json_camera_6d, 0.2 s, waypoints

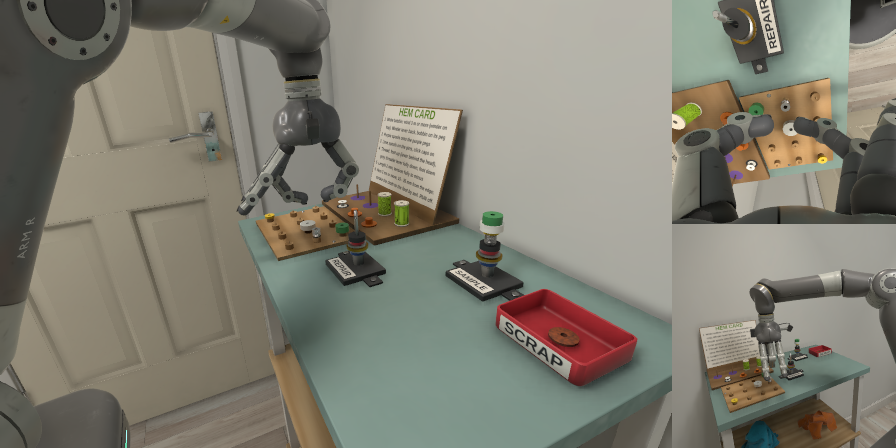R -39 -43 652, 8 93 37, -99 12 -9, 22, tips 0 -24 158, 30 123 159, 0 21 160, -30 122 160. Base. Camera 300, -8 -92 -38
{"arm": {"position": [-0.039, -0.043, 0.652], "rotation": [0.127, 0.360, -0.924, -0.989, 0.121, -0.089], "gripper": 0.022, "thumb": [0.000, -0.024, 0.158], "index": [0.030, 0.123, 0.159], "middle": [0.000, 0.021, 0.160], "ring": [-0.030, 0.122, 0.160]}, "base": [0.000, 0.000, 0.000]}

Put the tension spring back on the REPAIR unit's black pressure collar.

{"arm": {"position": [-0.041, -0.005, 0.676], "rotation": [0.162, 0.366, -0.916, -0.984, 0.134, -0.120], "gripper": 0.023, "thumb": [0.000, -0.024, 0.158], "index": [0.030, 0.125, 0.157], "middle": [0.000, 0.021, 0.160], "ring": [-0.030, 0.126, 0.156]}, "base": [0.000, 0.000, 0.000]}
